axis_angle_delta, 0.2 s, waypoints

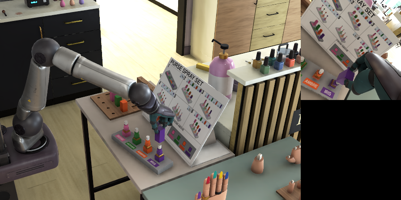R 508 -274 173, 0 0 -100, 97 25 0, 10, tips 15 30 124, 15 65 125, 7 45 62, -10 42 56, -22 42 51. Base. Camera -84 -1344 1033, 39 76 -51, 89 -45 1

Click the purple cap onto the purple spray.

position: -0.1 -0.8 -0.5; rotation: -0.39 0.10 0.91 0.3; gripper: 0.0; thumb: 0.5 3.9 -1.9; index: 0.7 -3.8 -2.0; middle: 0.0 -0.1 0.1; ring: 0.0 0.0 0.0; little: 0.1 0.0 0.0
base: 0.0 0.0 0.0
